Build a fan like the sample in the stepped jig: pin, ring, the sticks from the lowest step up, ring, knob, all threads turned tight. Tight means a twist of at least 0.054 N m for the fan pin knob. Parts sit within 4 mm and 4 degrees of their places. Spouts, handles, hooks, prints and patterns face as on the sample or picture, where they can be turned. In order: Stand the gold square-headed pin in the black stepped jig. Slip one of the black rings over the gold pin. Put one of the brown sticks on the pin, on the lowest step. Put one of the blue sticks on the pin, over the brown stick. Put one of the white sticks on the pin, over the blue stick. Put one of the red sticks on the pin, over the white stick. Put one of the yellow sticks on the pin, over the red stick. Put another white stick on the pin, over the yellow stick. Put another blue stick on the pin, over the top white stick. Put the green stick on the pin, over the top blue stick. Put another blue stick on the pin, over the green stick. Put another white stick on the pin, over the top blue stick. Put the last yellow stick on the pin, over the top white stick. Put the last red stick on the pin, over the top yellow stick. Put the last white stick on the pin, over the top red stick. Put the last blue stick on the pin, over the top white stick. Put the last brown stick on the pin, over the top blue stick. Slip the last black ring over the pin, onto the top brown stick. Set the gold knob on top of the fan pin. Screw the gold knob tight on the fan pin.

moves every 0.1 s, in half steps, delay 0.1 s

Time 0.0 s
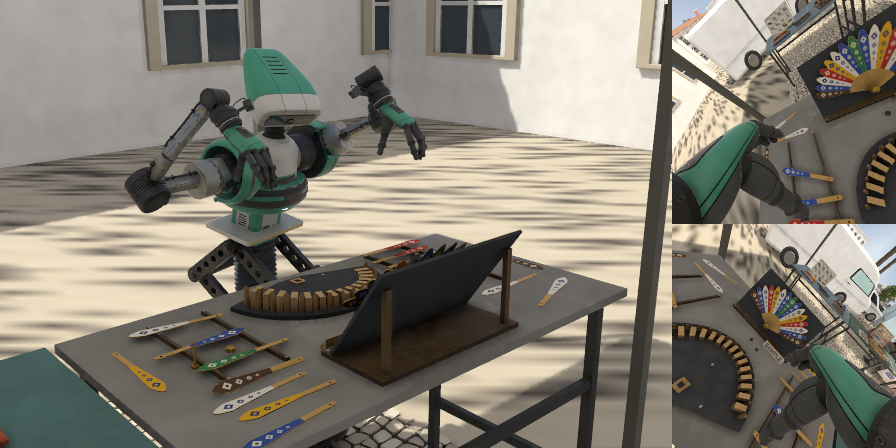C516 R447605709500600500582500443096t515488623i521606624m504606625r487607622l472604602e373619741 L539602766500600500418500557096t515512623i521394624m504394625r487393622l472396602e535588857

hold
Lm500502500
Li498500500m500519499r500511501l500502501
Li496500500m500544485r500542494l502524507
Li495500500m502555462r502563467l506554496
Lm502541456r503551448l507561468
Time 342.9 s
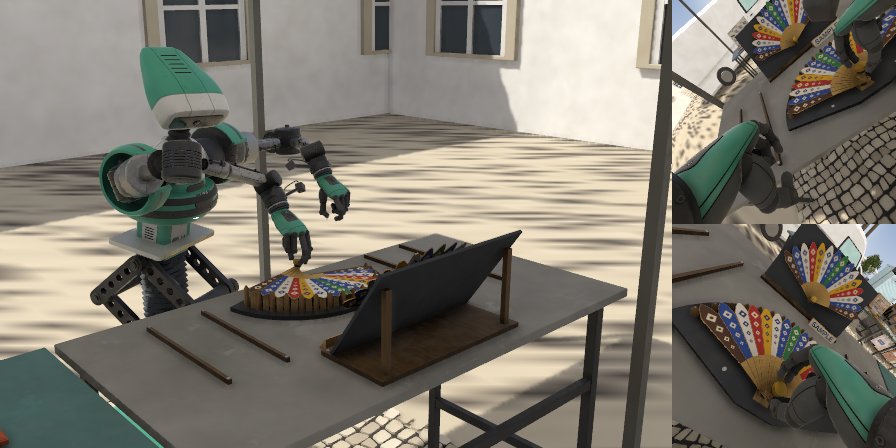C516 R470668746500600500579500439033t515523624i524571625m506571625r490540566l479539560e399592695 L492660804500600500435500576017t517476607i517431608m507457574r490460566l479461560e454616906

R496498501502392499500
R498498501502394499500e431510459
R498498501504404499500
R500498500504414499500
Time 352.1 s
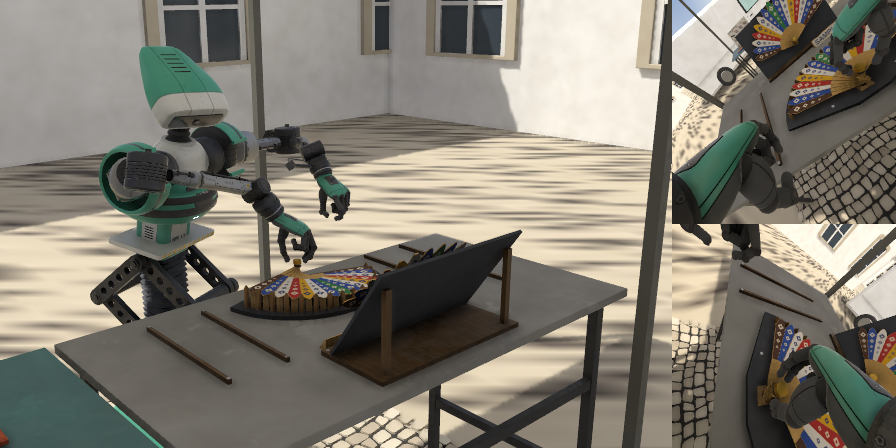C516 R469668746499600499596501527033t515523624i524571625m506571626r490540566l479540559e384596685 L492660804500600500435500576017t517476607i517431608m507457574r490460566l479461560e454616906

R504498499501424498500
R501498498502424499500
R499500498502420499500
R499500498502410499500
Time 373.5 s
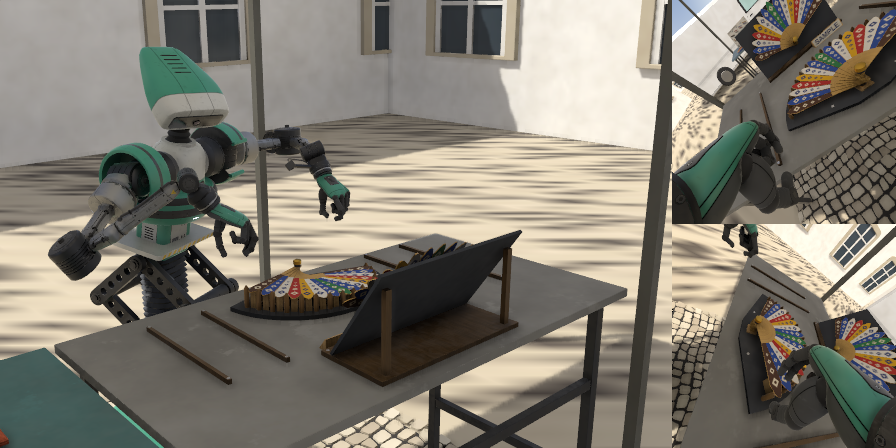C516 R435651709500600500596500529035t515522624i524572625m506572625r490540566l479539560e341644686 L492660804500600500435500576017t517476607i517431608m507457574r490460566l479461560e454617906

R570510574500486500500t500503500i500499500m500498500e587502485
R581510586502484499500t500498501i500500501m500500501e619532503
R585512593501482498500t500504500i500498500m500498500
R588512596499482498500t501515497i499492499m500492498r500500497l500501498
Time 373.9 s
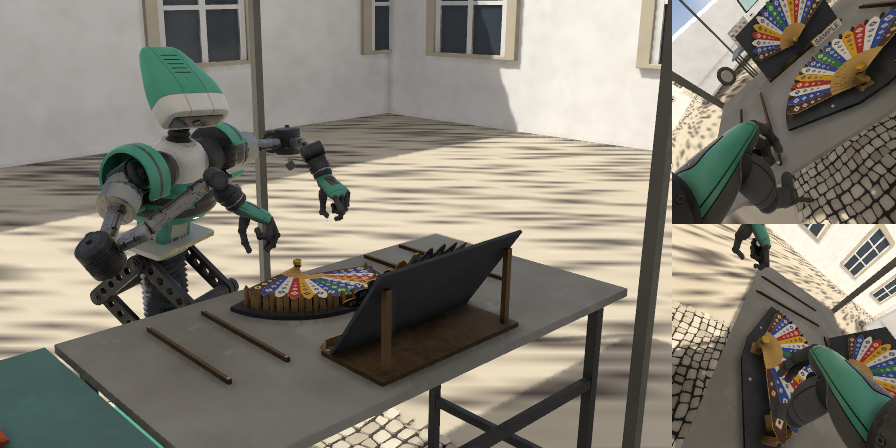C516 R451654725499600500592500539033t515523624i524572626m506571625r490540566l479539559e363648686 L492660804500600500435500576017t517476607i517431608m507457574r490460566l479461560e454617906

R586512597499482498500t500500501i500499500m500500499r501500500l500500501
R577516587499484498500t500495501m500502500
R563524572501488498500
R542528547501492498500m500502501
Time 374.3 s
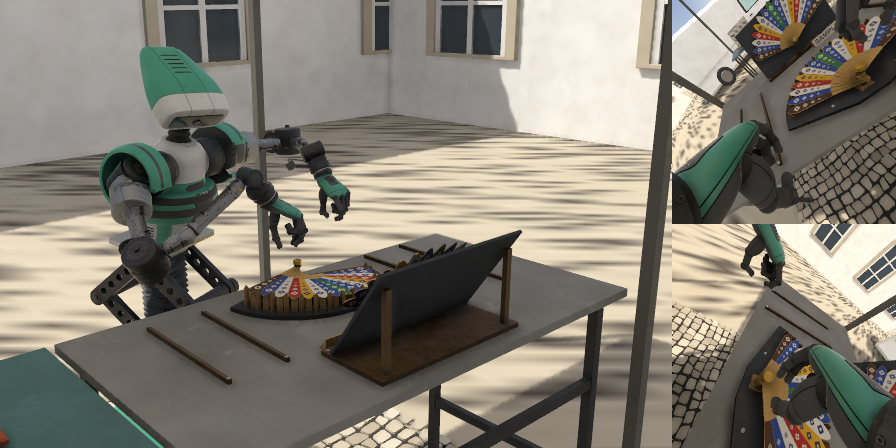C516 R467657742499600499587501549032t515524624i524570626m506570625r491540566l478539560e384652694 L492660804500600500435500576017t517476607i517431608m507457574r490460566l479461560e454617906

R521530523t500499500
R506522509
R501510502
hold
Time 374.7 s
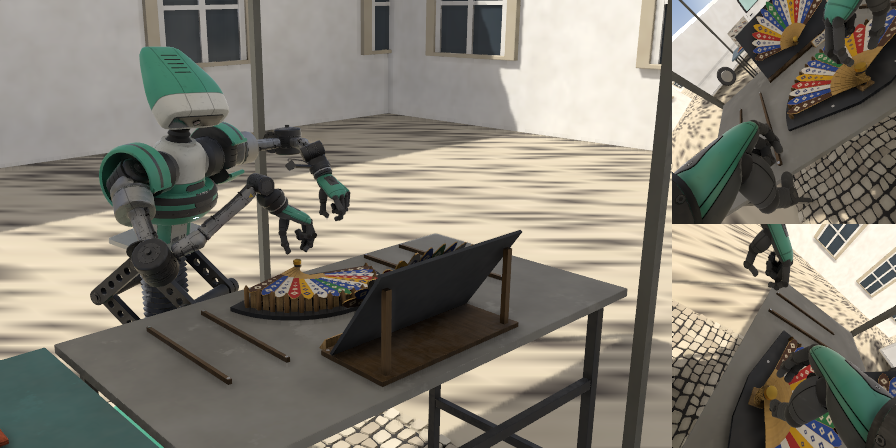C516 R469662745500600500587500550033t515523624i524570626m506571625r491540566l478539560e385654696 L492660804500600500435500576017t517476607i517431608m507457574r490460566l479461560e454617906

hold
R500498500500498500500
hold
R500500500500500500500
hold
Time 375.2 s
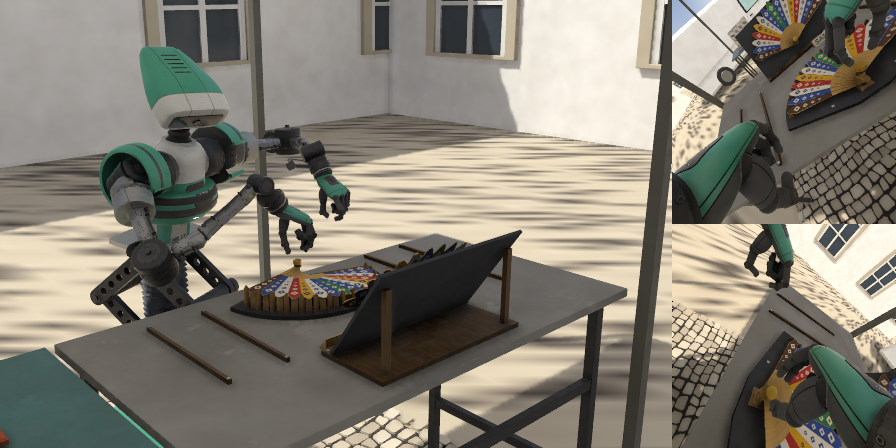C516 R469662745500600500586500551033t515523624i524570626m506571625r491540566l478539560e385654696 L492660804500600500435500576017t517476607i517431608m507457574r490460566l479461560e454617906

hold
R500506500
R500514500
R498522501
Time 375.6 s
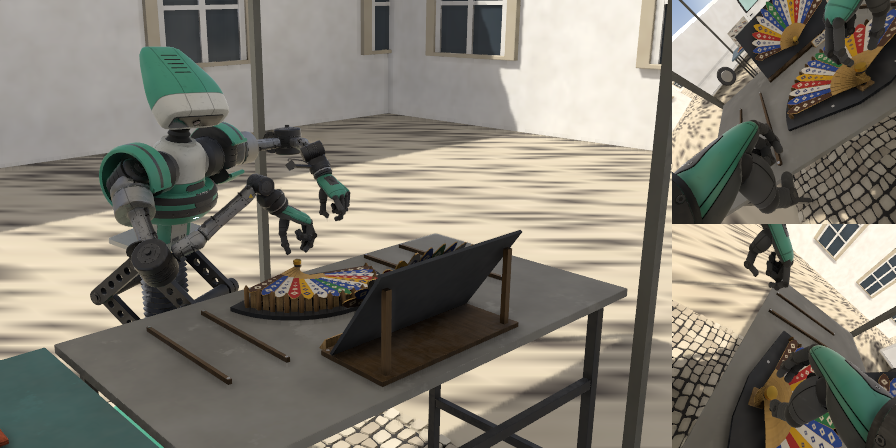C516 R469663745500600500586500550033t515523624i524570626m506571625r491540566l478539560e385655696 L492660804500600500435500576017t517476607i517431608m507457574r490460566l479461560e454617906

R498524501
R498522501
R500520500
R500514500
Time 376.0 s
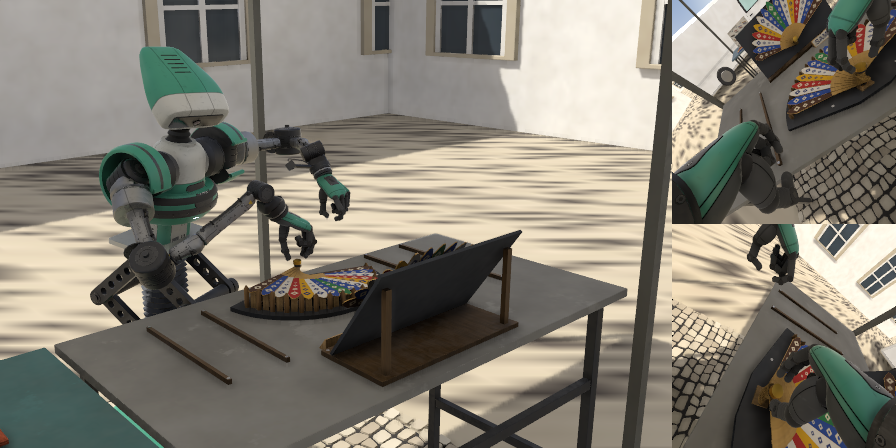C516 R469667745500600500586500550033t515523624i524570626m506571625r491540566l478539560e383656696 L492660804500600500435500576017t517476607i517431608m507457574r490460566l479461560e454617906

hold
hold
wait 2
R501500502t500505500i500495500m500496500
R501502502t500506500i500494500m500495500
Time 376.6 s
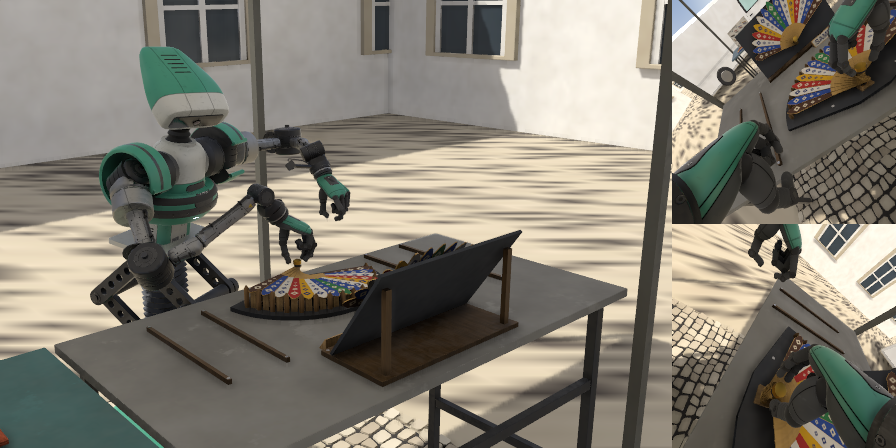C516 R469669745500600500586500550031t515524624i524569626m506570625r491540566l478539560e382656696 L492660804500600500435500576017t517476607i517431608m507457574r490460566l479461560e454617906

Ri500494500m500495500
Rt500505500i500495500m500495500
Rt500502500i500499500m500498500
Rt500507498i499496499m500497499r499500499l500500499
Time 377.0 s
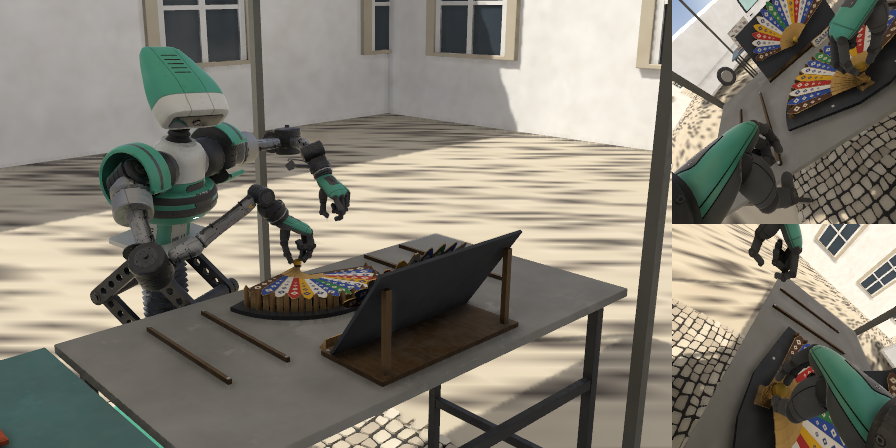C516 R469669745500600500586500550019t515529625i524563626m506564625r491540566l478539560e382657696 L492660804500600500435500576017t517476607i517431608m507457574r490460566l479461560e454617906

Rt501517494i499492497m499492496r499500497l501500497
Rt503526490i498487495m499488494r500500497
Rm499487494r500500497l501501497
Rt502523491m500486494r500500497l501501497
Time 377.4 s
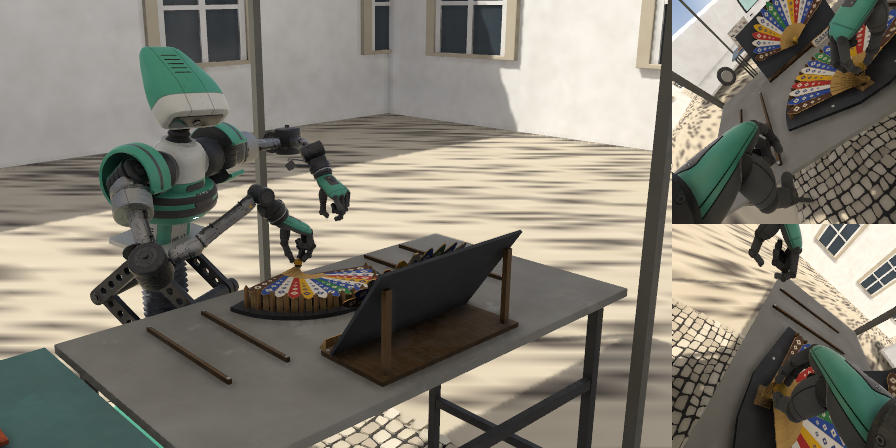C516 R469668746501600500586500550006t517538622i523555623m505563624r490540563l479539557e383656696 L492660804500600500435500576017t517476607i517431608m507457574r490460566l479461560e454616906

Rt501517493i499495498m500489496r500500497
Ri499494498r500500497l500500498
Rt501516494i499495499r500501497l500500498
Rt501513495i499497499m500491497l500500498
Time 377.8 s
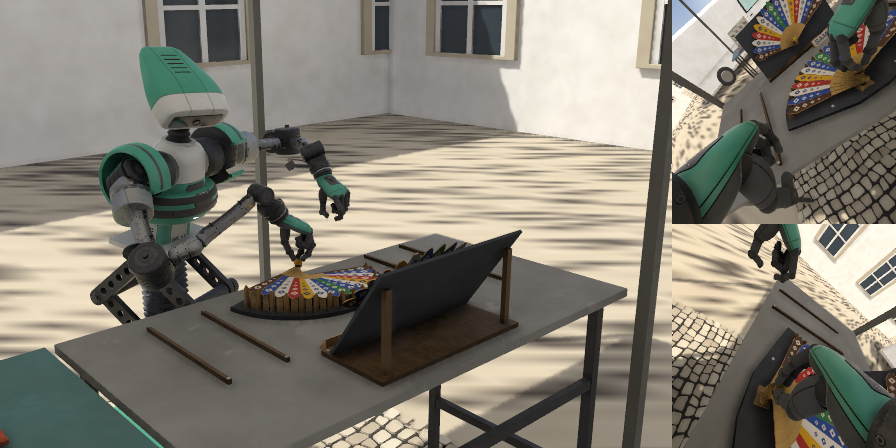C516 R469668746501600500586500550005t517539622i523555623m506563625r490540559l479540554e383656696 L492660804500600500435500576017t517476607i517431608m507457574r490460566l479461560e454617906

Rt500508497i500499500m500493498r500501498l500501498
R499506498501508502500t499504498i500501500m500495498r500501498l500501498
R499506498501518502500t499501500i500503501m500497499
R500506500500528500500t499498500i500504501m500498499r499501499l500501499
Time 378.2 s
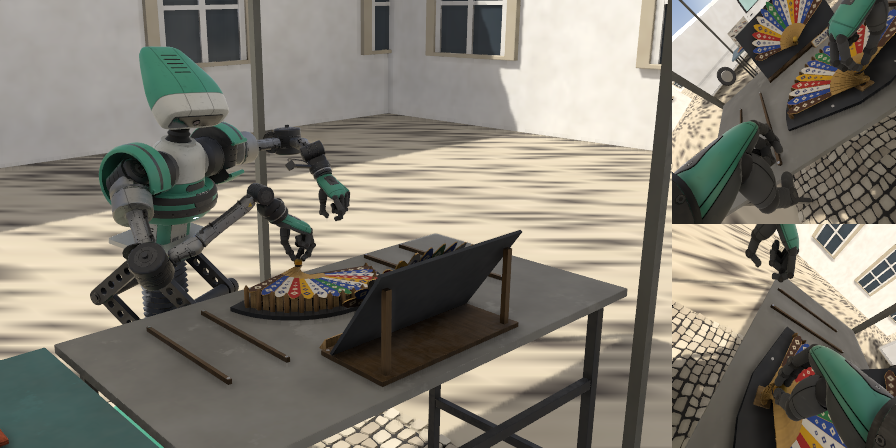C516 R469668745500600500589500545006t516538622i523555623m506563625r490541557l478541552e382657696 L492660804500600500435500576017t517476607i517431608m507457574r490460566l479461560e454617906

R498506501500536500500t499498501r499501500l500500501
R500506500501542502500t500501500i500500501m500497499r500500502
R500506500501542502500m500497500r500500503l501499502
R500506500499542502500r500499503l501499503
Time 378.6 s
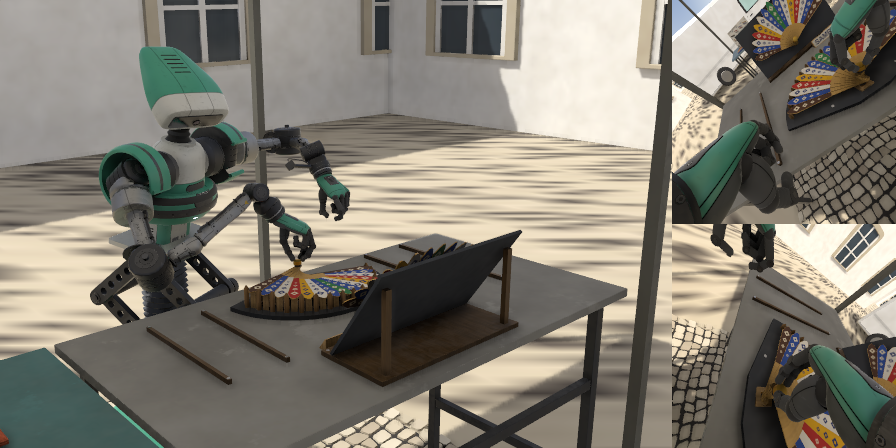C516 R470668746501600500598499520010t515536623i523558625m506562624r490542558l478541553e383658697 L492660804500600500435500576017t517476607i517431608m507457574r490460566l479461560e454617906

R500506500498542501500
R500506500500536500500r500500502
R500506500501526502500i501501500r500500501
R499506498501514502500i500500499
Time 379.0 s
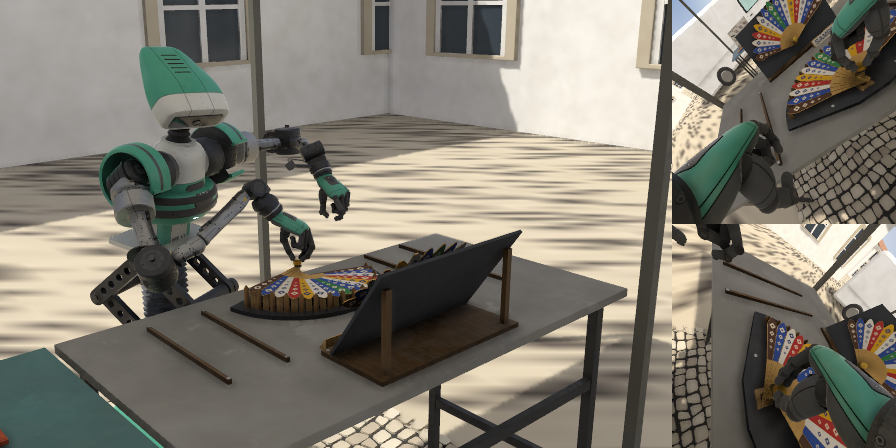C516 R470668746501600500600499496009t515535623i523557625m506562625r490541561l479540555e385660700 L492660805500600500435500576017t517476607i517431608m507457574r490460566l479461560e454617906

R499506498r500500499
Rl500500499
hold
Rt501502500
Rt500501500m500499500
R498504501t500499500m500501500l500500501
Ri500502500m500502500
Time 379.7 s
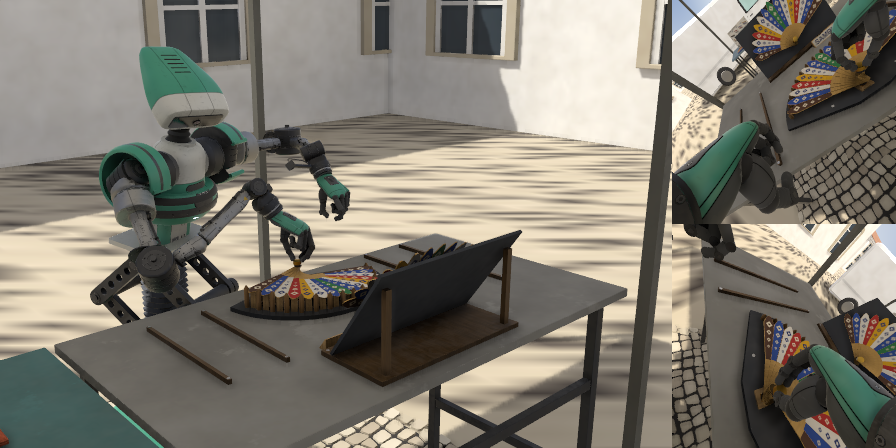C516 R470668746501600500600499494010t515535623i523557624m506562625r490541560l478540554e386660700 L492660804500600500435500576017t517476607i517431608m507457574r490460566l479461560e454617906

Rt500498500i500503500m500502500
R499502498t500497500i500504500m500503500
R499502498500498500500t500492501i500507501m500506501r500500501l501500501
R499502498500484500500t500488501i501509501m500507500r500499503l501500502
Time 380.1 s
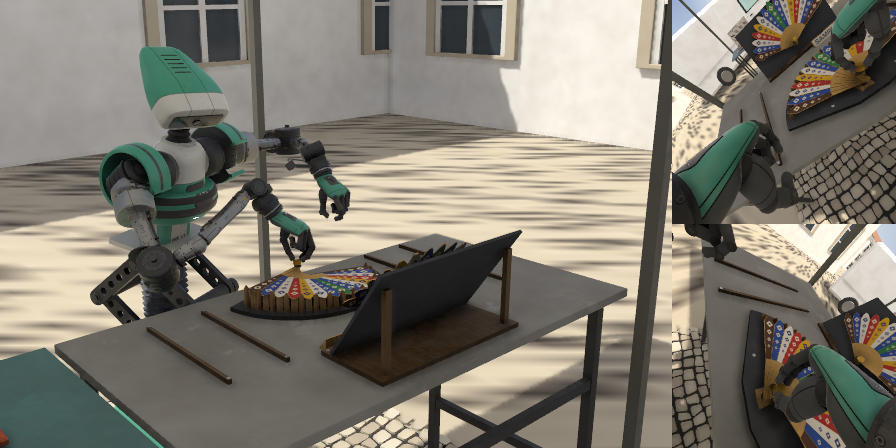C516 R470668746500600500600500494015t515533623i523560624m506565625r490541560l478540555e385660700 L492660804500600500435500576017t517476607i517431608m507457574r490460566l479461560e454617906

R500502500500466500500t500489501i501508501m500504500r500498503
R500502500498444501500t500495501i501505501r500499503l500500502
R498502501500428500500r500500502l500500502
R498500499500434500500i500501500r500500502
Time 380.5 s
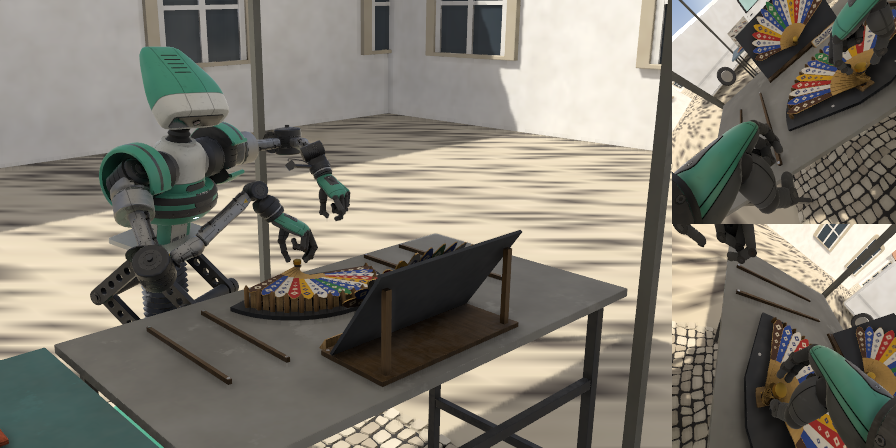C516 R469669746500600499597500523033t515522624i524570625m506571625r490540564l478540558e383658697 L492660804500600500435500576017t517476607i517431608m507457574r490460566l479461560e454617906

R499500498502452499500i500501500r500500502
R500500500502474499500l500499501
hold
hold
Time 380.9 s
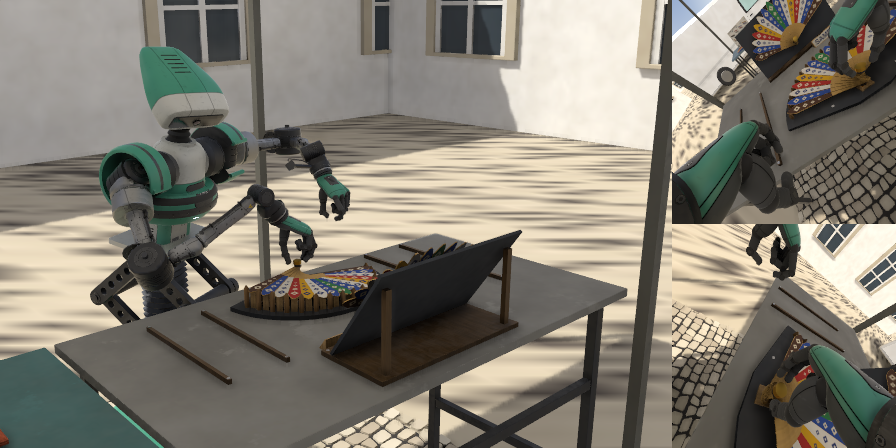C516 R469669746500600500586500550033t515523625i524571625m506571625r490540566l478539559e382657696 L492660804500600500435500576017t517476607i517431608m507457574r490460566l479461560e454617906

R500500500500500500500
Rl501500500
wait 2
R499500498t500506500i500495500m500495500
R499502498m500491500
R499506498t500506500i500495500m500496500
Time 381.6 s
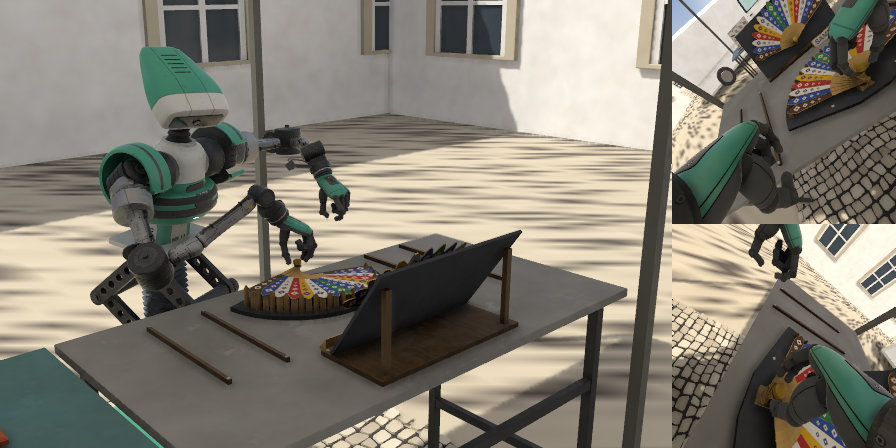C516 R469669745500600500586500551028t515525625i524568625m506568625r490540566l479539559e382657696 L492660804500600500435500576017t517476607i517431608m507457574r490460566l479461560e454617906

R499506498t500505500i500495500m500496500
Rt500502499i500499500m500499500
Rt501512496i499495498m500494498r500501498l500500499
Rt502522492i498491497m500489496r500500497l500500497
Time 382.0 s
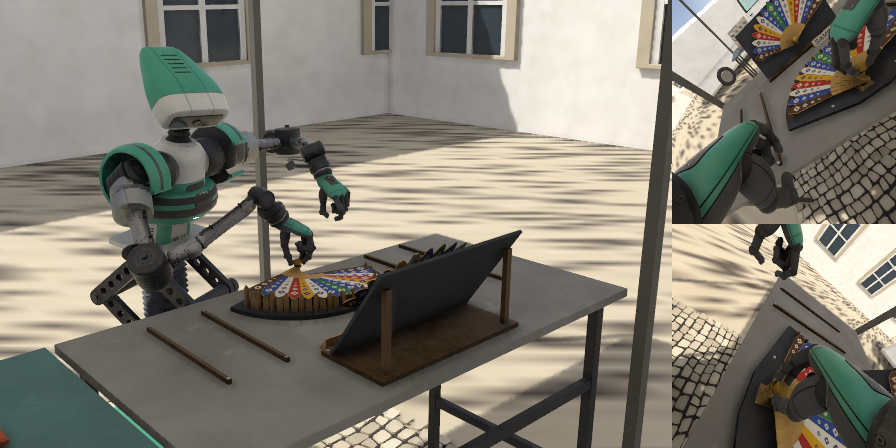C516 R469670745500600500586500551019t515530624i524564625m506564625r490540566l479539559e382657696 L492660804500600500435500576017t517476607i517431608m507457574r490460566l479461560e454617906

Rt503526490i498488496m499487494l501500497
Rt502520493i499490497m499488495r500500497
Rt501515495i499493498m499490496r500500497l501501497
hold
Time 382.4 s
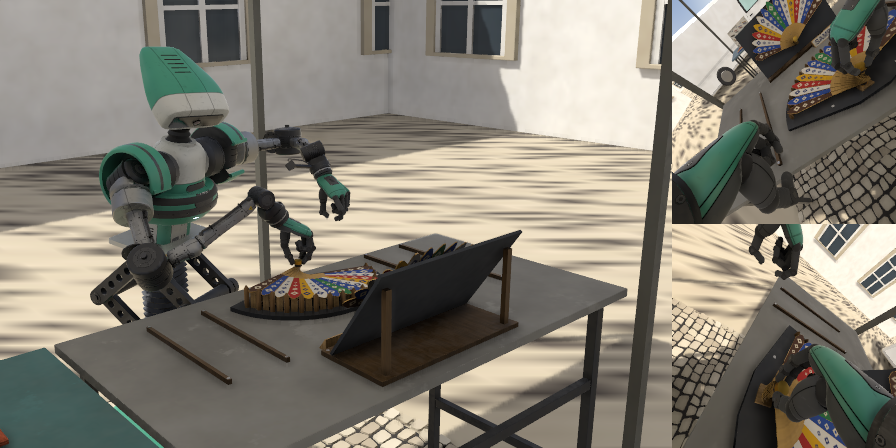C516 R469670745500600500586500551013t516534623i523561624m505563625r490540562l479539556e382657696 L492660804500600500435500576017t517476607i517431608m507457574r490460566l479461560e454617906

Rt500515495i499494498r500500497l500500498
Rt500514495i499494498r500500497l500500498
hold
Rt499513495i499495498r500501498l500501498
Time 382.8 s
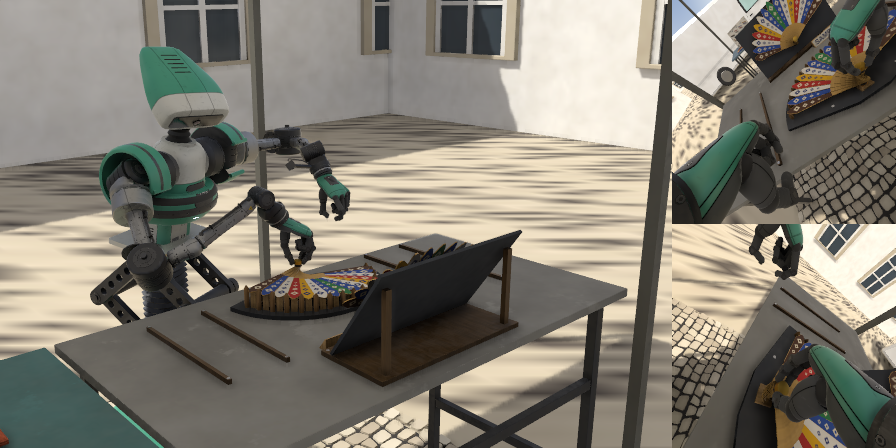C516 R469670745500600500586500551014t516533623i523561624m505563625r491540559l479540553e382657696 L492660804500600500435500576017t517476607i517431608m507457574r490460566l479461560e454617906

Rt499513496
R500498500500502500500
R500498500500508500500t500515495r499501499l500501499
R500498500500516500500t501517495i499494499m500490496
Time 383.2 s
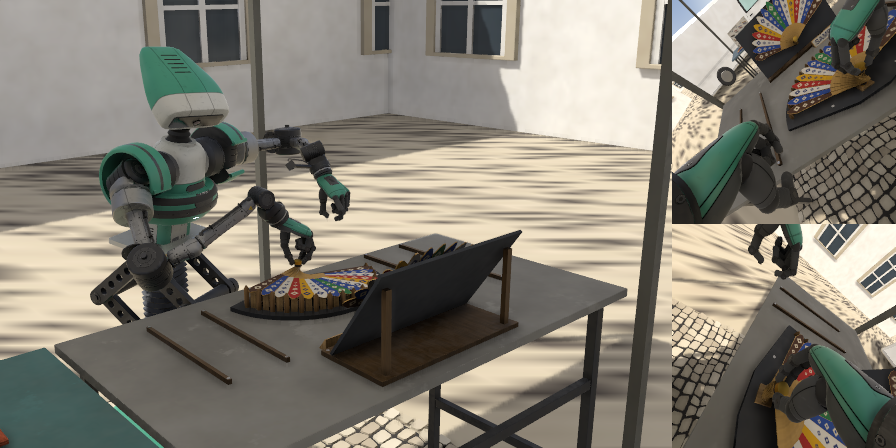C516 R470670745500600500587500549014t515533624i523561624m505563625r490541557l479541552e382657696 L492660804500600500435500576017t517476607i517431608m507457574r490460566l479461560e454617906

R498500501500528500500r499501499l500501499
R499500502500536500500t500516495r500502499
R501500502500542500500t500514495i499495498
R501500502500542500500t502512496i500497499m501490496
